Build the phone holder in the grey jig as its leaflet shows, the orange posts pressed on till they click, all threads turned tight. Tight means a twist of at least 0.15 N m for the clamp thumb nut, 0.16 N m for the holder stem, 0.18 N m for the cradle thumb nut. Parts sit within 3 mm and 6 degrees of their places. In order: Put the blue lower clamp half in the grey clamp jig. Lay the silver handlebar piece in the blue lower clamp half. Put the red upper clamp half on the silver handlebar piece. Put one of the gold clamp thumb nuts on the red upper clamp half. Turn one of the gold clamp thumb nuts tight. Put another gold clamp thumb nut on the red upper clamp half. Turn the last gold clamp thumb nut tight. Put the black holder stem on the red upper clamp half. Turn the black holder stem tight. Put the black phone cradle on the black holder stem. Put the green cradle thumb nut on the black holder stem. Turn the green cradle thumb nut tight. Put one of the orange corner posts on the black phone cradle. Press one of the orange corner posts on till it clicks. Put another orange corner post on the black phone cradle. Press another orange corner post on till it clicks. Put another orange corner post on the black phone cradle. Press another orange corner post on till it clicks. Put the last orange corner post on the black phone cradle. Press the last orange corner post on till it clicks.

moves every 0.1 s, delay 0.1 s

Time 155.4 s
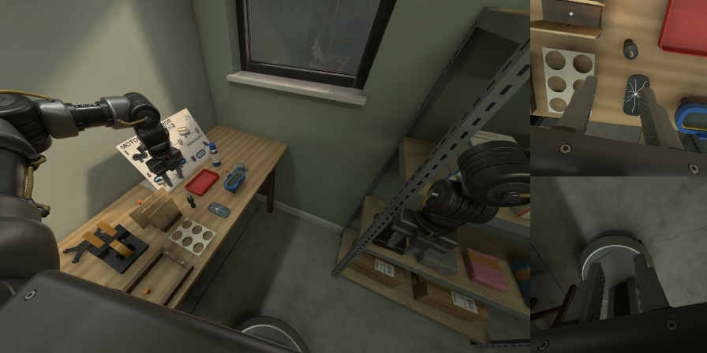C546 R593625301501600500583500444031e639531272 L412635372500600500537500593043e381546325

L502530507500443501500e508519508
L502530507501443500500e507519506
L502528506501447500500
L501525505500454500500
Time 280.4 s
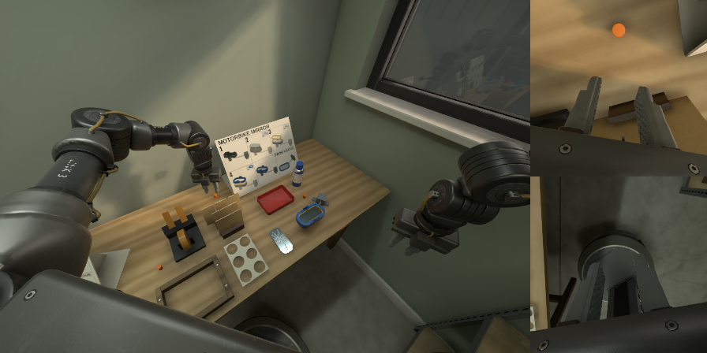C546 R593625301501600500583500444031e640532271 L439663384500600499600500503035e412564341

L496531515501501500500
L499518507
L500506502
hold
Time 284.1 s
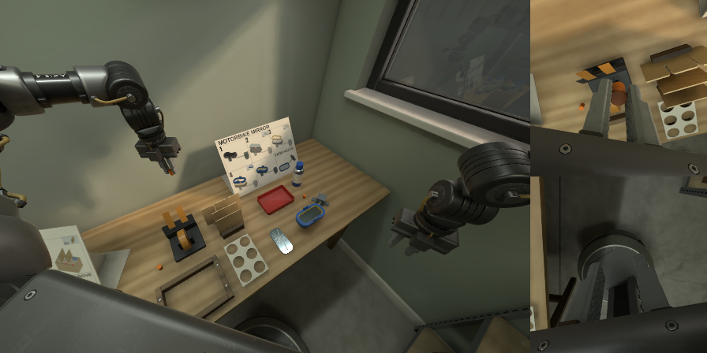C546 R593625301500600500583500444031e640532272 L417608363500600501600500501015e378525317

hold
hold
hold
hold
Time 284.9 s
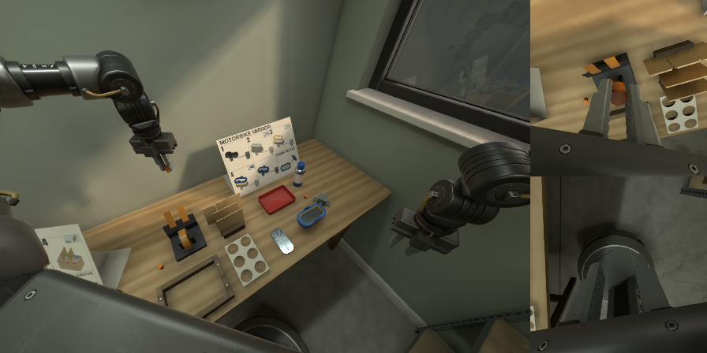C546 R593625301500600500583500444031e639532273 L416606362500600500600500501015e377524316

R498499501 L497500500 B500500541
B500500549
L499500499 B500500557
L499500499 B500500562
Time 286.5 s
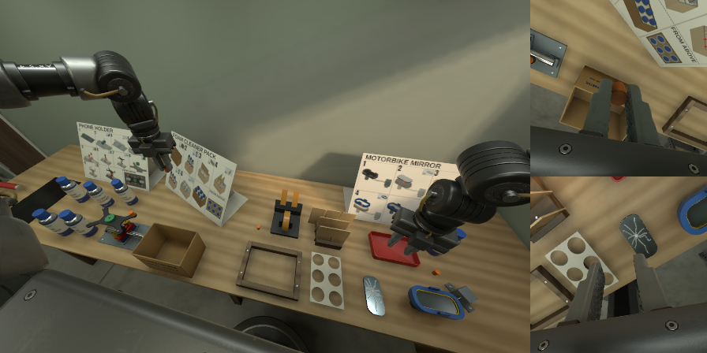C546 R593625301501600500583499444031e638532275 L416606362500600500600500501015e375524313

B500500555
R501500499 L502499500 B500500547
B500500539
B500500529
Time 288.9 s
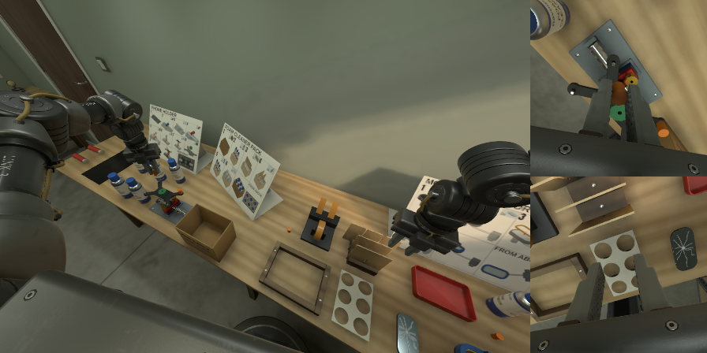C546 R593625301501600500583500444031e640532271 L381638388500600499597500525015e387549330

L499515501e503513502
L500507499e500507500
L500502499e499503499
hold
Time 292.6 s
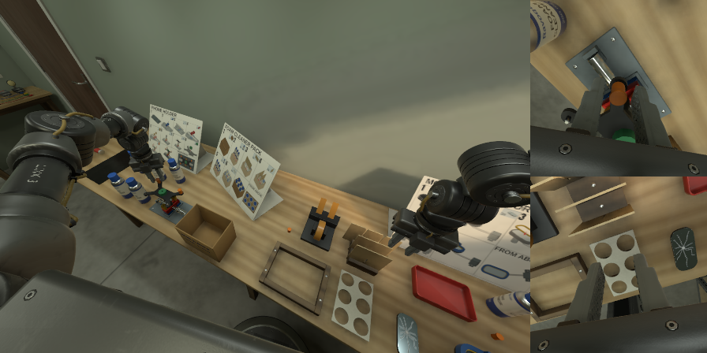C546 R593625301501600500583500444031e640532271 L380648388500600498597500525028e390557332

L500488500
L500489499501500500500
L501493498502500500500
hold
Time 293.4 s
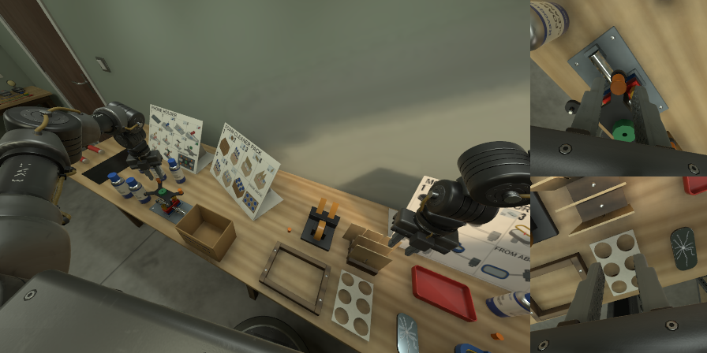C546 R593625301500600500583500444031e640532271 L380644388500600500597500525028e387553330

hold
L500500499
hold
hold
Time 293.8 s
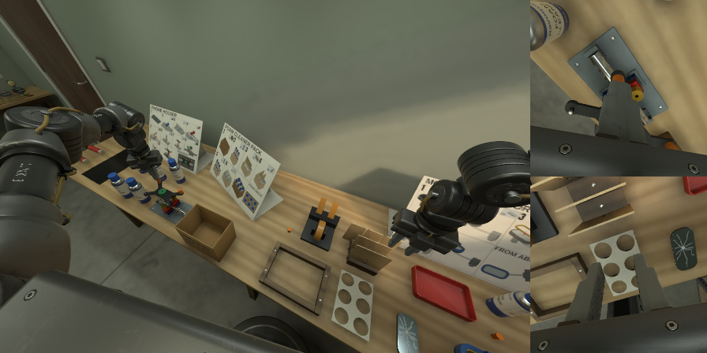C546 R593625301501600500583500444031e640532271 L380644388500600500597500525000e387553330

L500501500
L500505499
L501507499
L501508498
L502508498
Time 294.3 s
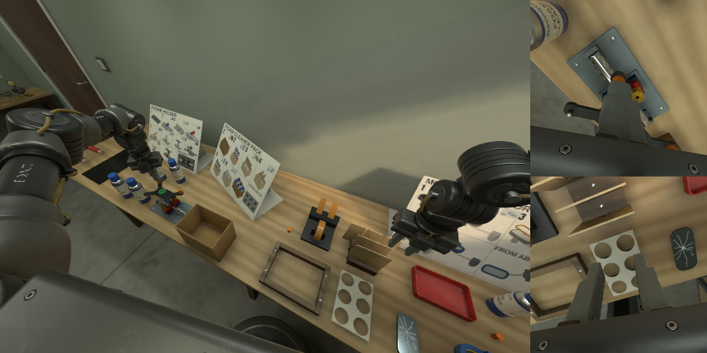C546 R593625301500600500583500444031e640532272 L380646388500600500597500526000e386554330

L502510498
hold
L501510498
L501507498
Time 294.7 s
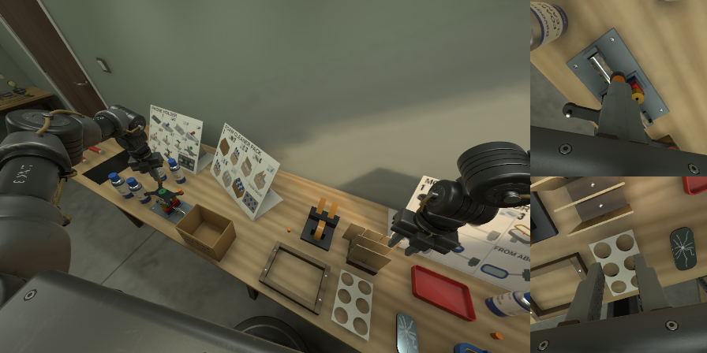C545 R593625301500600500583500444031e639532272 L380646388499600502597500526000e386555330

L500501499
L499498500
L499496501
L500496500500500500529
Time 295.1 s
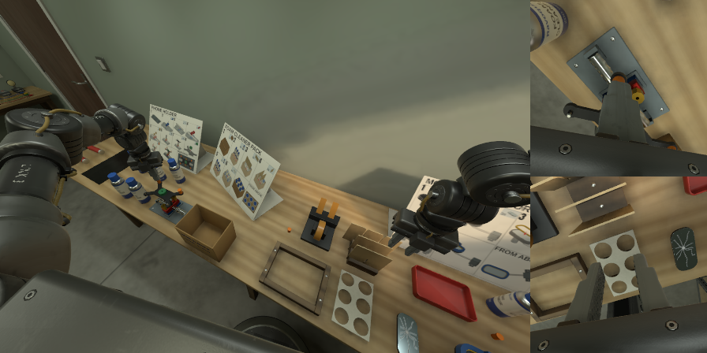C546 R593625301501600500583500444031e640532271 L380645388500600500597500525000e387554329

hold
hold
hold
hold
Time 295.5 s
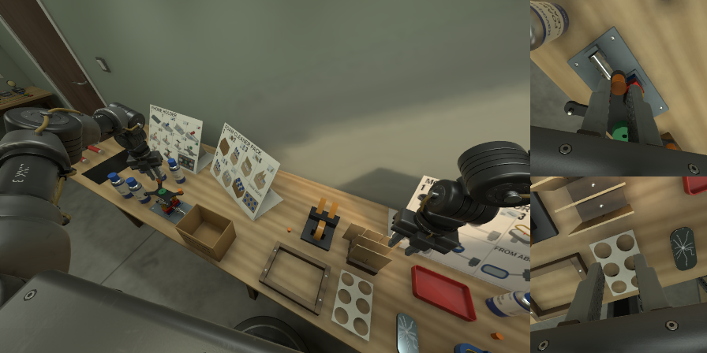C546 R593625301500600500583500444031e640532272 L380645388500600500597500525029e386554330

hold
L500503500
L500510500
L500512500
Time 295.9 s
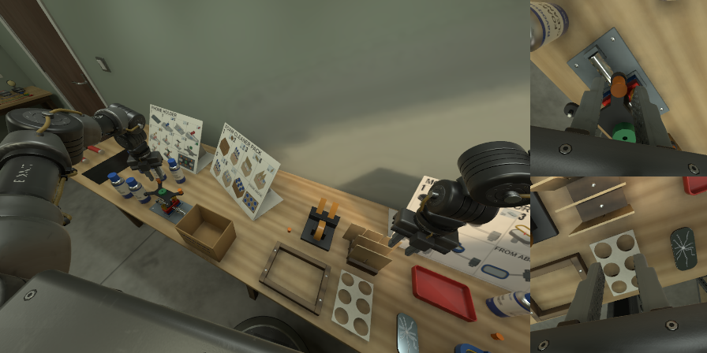C546 R593625301500600500583500444031e640532272 L380647388500600500597500525029e387555330

L501507500
L500503500
hold
hold
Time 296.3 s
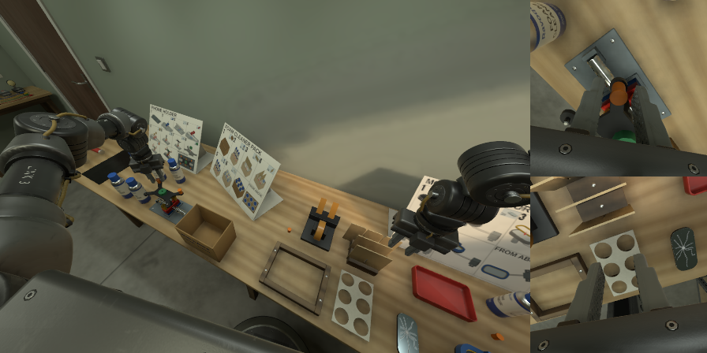C546 R593625301501600500583500444031e640532271 L380649388500600500597500525029e387556330

L501499500500500500471
hold
hold
hold
hold
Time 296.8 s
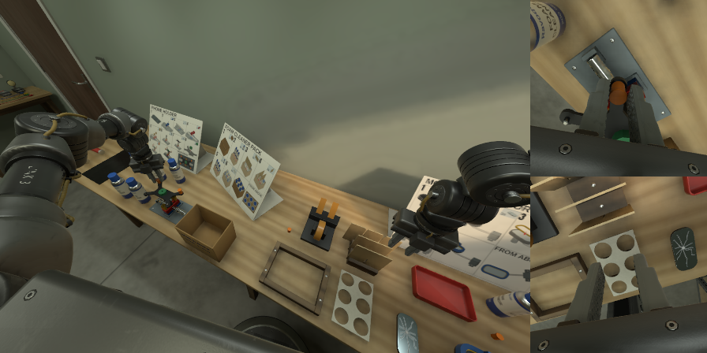C546 R593625301501600500583500444031e640532271 L380649388500600500597500525016e387556330

hold
hold
L500498500
L500497500
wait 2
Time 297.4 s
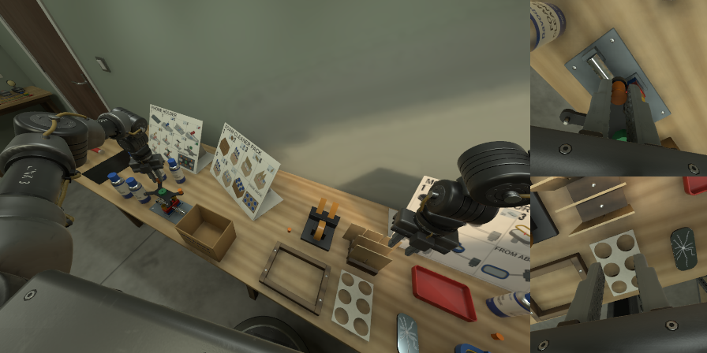C546 R593625301501600500583500444031e640532271 L380649388500600500597500525015e387556330

L500500499
L500501499500500500512
L500501499
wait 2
L500499500
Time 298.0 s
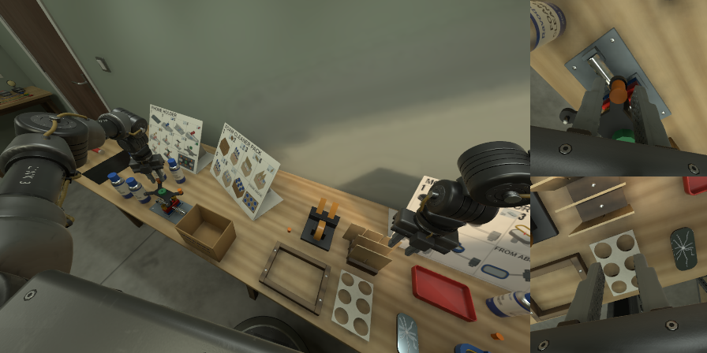C546 R593625301501600500583500444031e640532271 L380649388500600500597500525027e387556330

L500491500
L502482499
L506478495500502500500
L513480490500506500508
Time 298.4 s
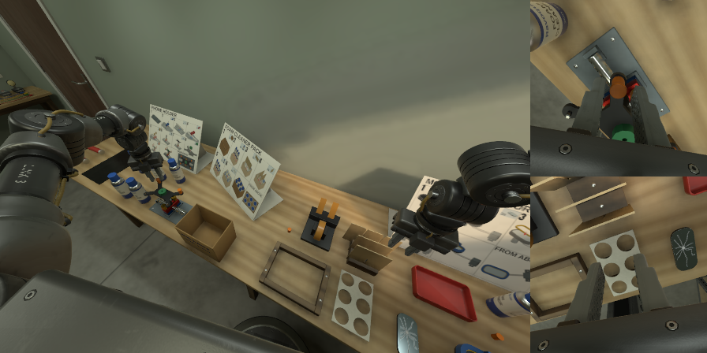C546 R593625301501600500583500444031e640532271 L381643387500600500597500524027e385552329

L525485483500511500500
L537491476500515500500
L548495471500519500500e486489488
L555498468499522500500e495491495
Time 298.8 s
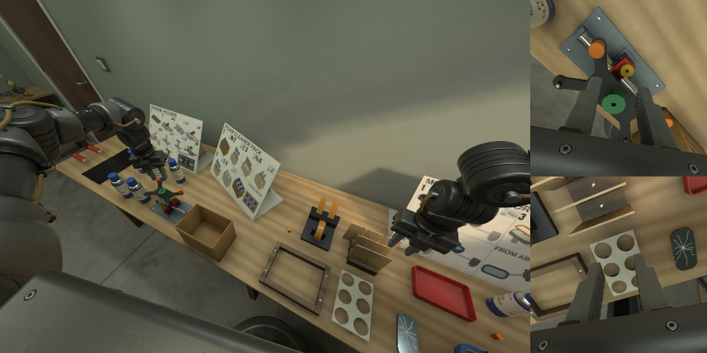C546 R593625301501600500583500444031e640532271 L393638379500600501600500507035e378547323

L558500468499523500500e502494501
L559500470499523499500
L560501472499523499500
L559501474499523500500
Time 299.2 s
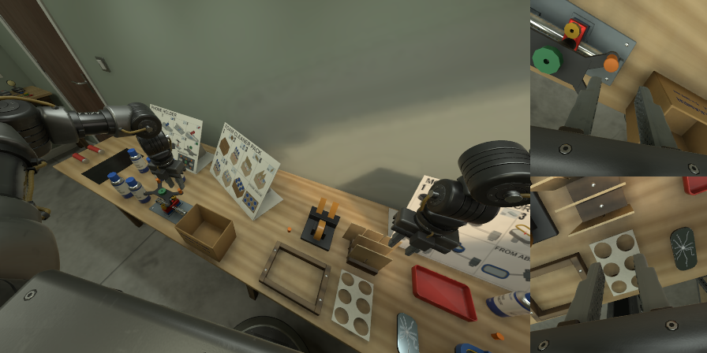C546 R593625301500600500583500444031e640532271 L418638366500600501596501473035e381545325

L560501475499524500500
L562503477499524499500e536497522
L562508479499523499500
L562513481500523500500
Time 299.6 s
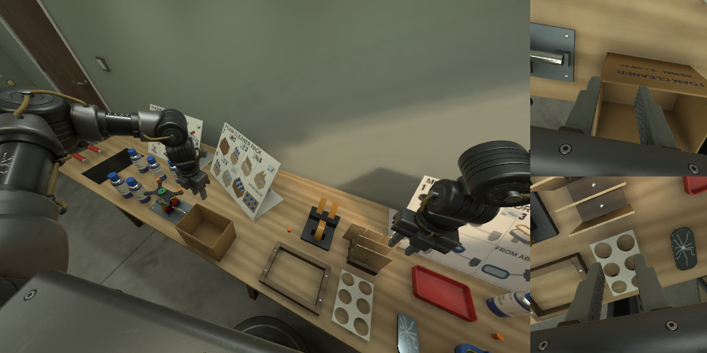C546 R593625301501600500583500444031e640532272 L447640355500600500578500438035e396544335

L561517483500523500500
L563519484500523499500
L563520487500523499500e559511516
L564521489500523500500
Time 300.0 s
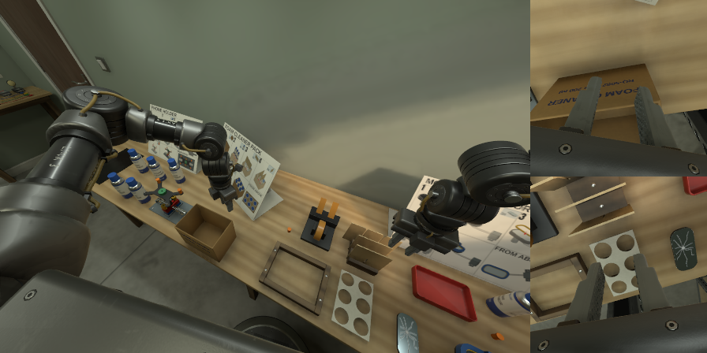C546 R593625301501600500583500444031e640532271 L471647348500600500556500417035e421550343

L563523491500523500500
L565525491500523500500
L566525494500523499500
L564526497500522499500
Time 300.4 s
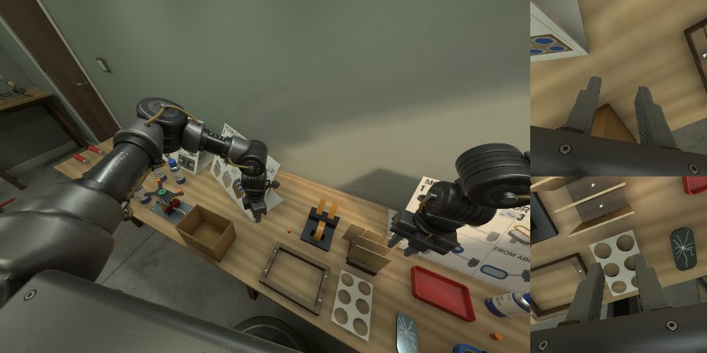C546 R593626301501600500583500444031e639533272 L499658344499600500524500403035e450559344

L558526498500520499500
L549526499501518500500
L535526501501513500500
L521524502501507499500
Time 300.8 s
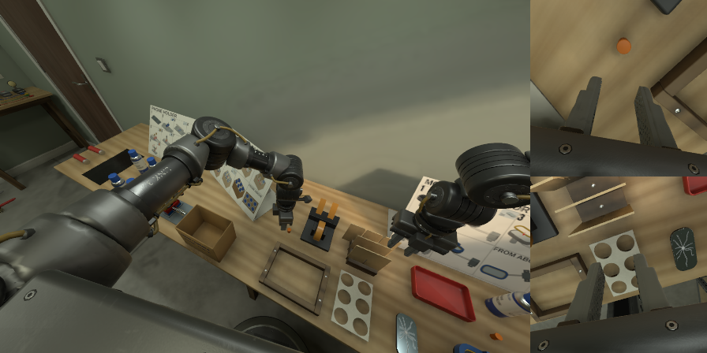C546 R593626301501600500583500444031e639533272 L523670343499600500495500400035e474568337

L508515502501503499500
L501505501
hold
hold
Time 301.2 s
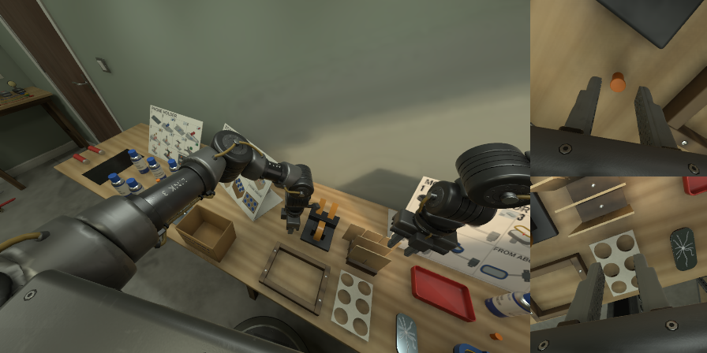C546 R593626301501600500583500444031e640533272 L527675343500600500491500400035e477571335

hold
hold
L499500501
L499500502
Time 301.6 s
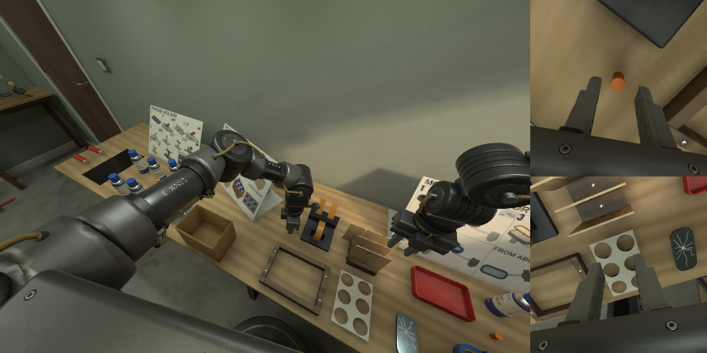C546 R593626301500600500583500444031e639533272 L526675344500600501491501400035e476571335

hold
hold
hold
L501507498499500500500
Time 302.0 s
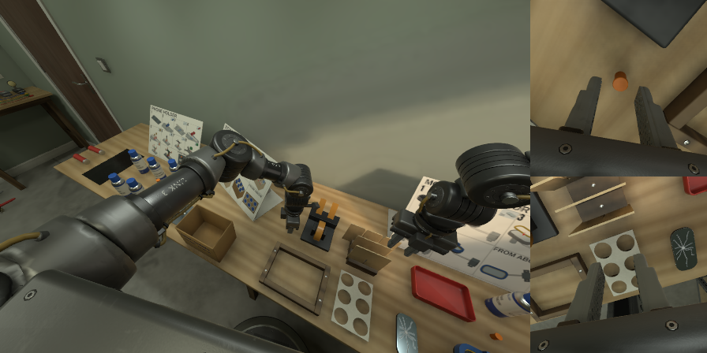C546 R593626301500600500583500444031e639533272 L526675344500600500491500400035e476571335

L501515498
L500516498
L500511499
L500506500
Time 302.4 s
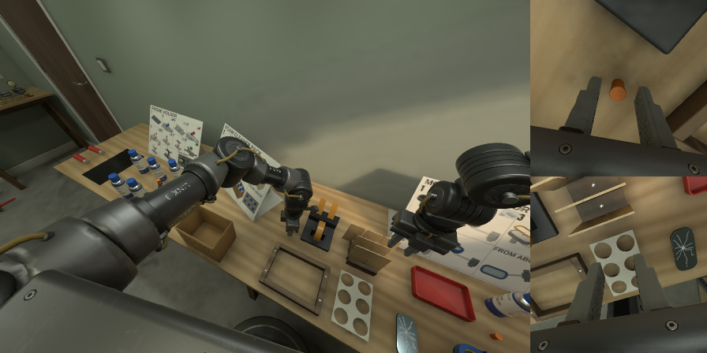C546 R593626301500600500583500444031e640533272 L527681344500600500491500400035e478575333

hold
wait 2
L500500500500500500465
hold
hold
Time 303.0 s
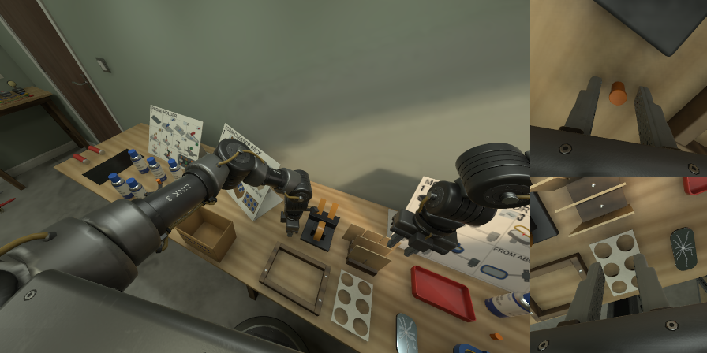C546 R593626301500600500583500444031e640533272 L527681344500600500491500400035e478576333

hold
hold
hold
L496492500
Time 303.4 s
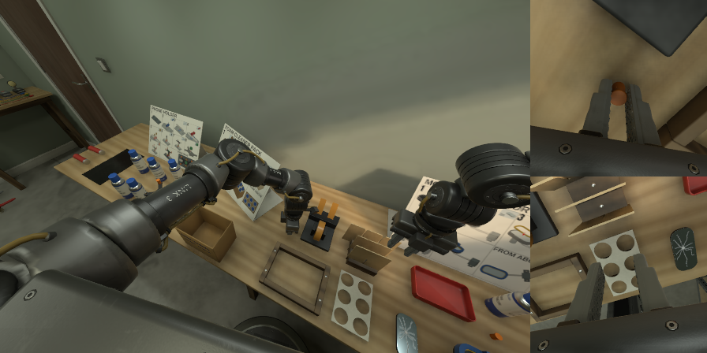C546 R593626301500600500583500444031e640533272 L527681344500600500491500400015e478576333

L490477499500499500500
L478465499500497500500
L463459499500496500500
L450460499499495500500
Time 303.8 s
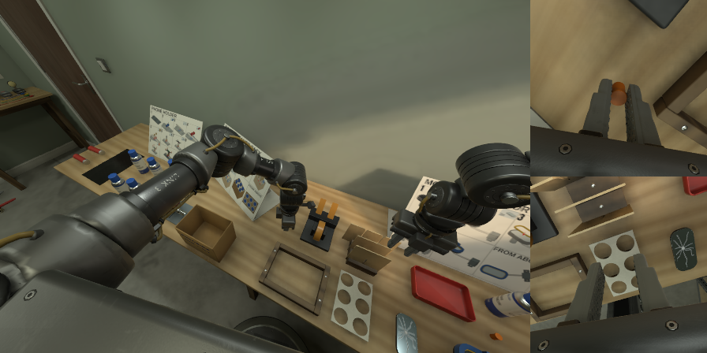C546 R593626301500600500583500444031e639533272 L517668343500600501494501400015e466565340

L442464501499493500500
L439468505499493501500
L438471508499493501500
L440475511499492501500
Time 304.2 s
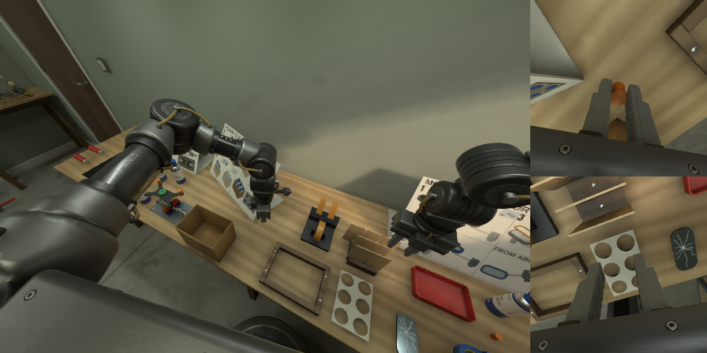C546 R593626301500600500583500444031e640533272 L492654345500600500504500400015e439554345

L441479514499492501500e444480496
L442482518500493500500e446482492
L444485521500493500500e449485489
L445487524500492500500
